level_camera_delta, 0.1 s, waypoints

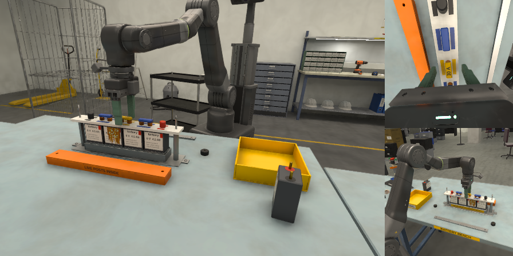R -199 200 641, 0 100 0, 25 0 97, 64. Base. Camera 321, 1 33 94, 100 -3 0

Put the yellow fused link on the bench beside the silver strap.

R500500500500499500460 B500501500
